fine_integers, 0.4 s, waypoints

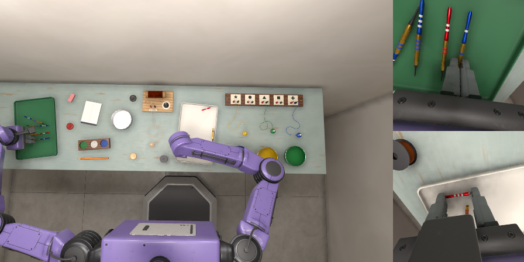R 412 -40 24, 0 0 -100, 99 -11 1, 44. L 431 643 17, 0 1 -100, -99 -15 0, 6. Base. Camera 341 -89 1169, 13 -1 -99, 2 -100 1
41161,-4032,2380,23358,20940,40,4383,43051,64307,1690,-23710,20443,154,558,0,0,0

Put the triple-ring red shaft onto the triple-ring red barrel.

41281,-4015,5785,16584,26646,57,2840,43049,64311,1695,-23712,20469,137,0,1,-2,2
